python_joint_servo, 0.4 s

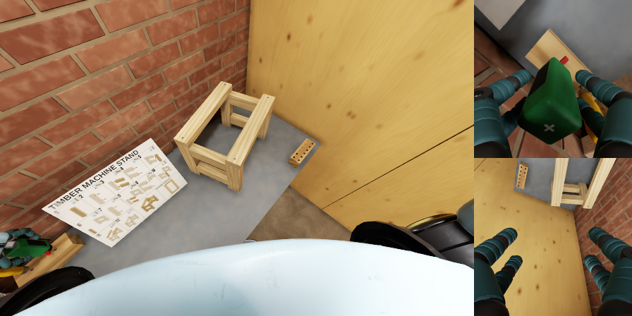R joints 163 12 -114 63 128 -110 -22, 418 -107 1627, 42 -20 -89, 44 90 1, 78, tips 19 -47 131, 19 47 131, -19 47 131, -19 -47 131. L joints 62 82 -125 45 144 -45 -60, 242 717 944, 3 1 -100, -100 3 -3, 48, tips 19 32 131, 19 -32 131, -19 -32 131, -19 32 131. Torso joints 911. Base. Camera 119 -6 1595, 51 -7 -86, -13 -99 0
right.servo_j([2.843, 0.203, -1.991, 1.105, 2.234, -1.911, -0.383])
right.gripper.move(0.078)
right.move_thumb(0.019, -0.047, 0.131)
right.move_index(0.019, 0.047, 0.131)
right.move_middle(-0.019, 0.047, 0.131)
right.move_ring(-0.019, -0.047, 0.131)
left.servo_j([1.085, 1.430, -2.189, 0.792, 2.508, -0.793, -1.045])
left.gripper.move(0.048)
left.move_thumb(0.019, 0.032, 0.131)
left.move_index(0.019, -0.032, 0.131)
left.move_middle(-0.019, -0.032, 0.131)
left.move_ring(-0.019, 0.032, 0.131)
torso.move(0.911)
base.move(0.000, 0.000, 0.000)

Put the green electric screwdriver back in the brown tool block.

right.servo_j([2.844, 0.205, -1.991, 1.107, 2.235, -1.911, -0.382])
right.gripper.move(0.077)
left.servo_j([1.261, 1.596, -2.106, 0.960, 2.173, -0.882, -0.887])
left.move_middle(-0.019, -0.033, 0.132)
left.move_ring(-0.019, 0.033, 0.131)
